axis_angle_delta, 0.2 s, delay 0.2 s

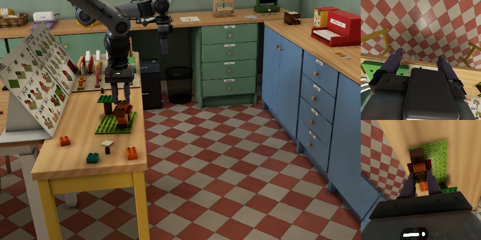R 309 -432 865, -1 0 -100, -99 13 1, 31. L 495 170 894, 0 0 -100, 0 -100 0, 94. Base. Camera 416 -1845 1389, 6 91 -40, 100 -9 -4

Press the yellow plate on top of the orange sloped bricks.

right position: 0.1 0.0 -0.1; gripper: 4.6
left position: 0.0 0.0 0.0
base: 0.0 0.0 0.0
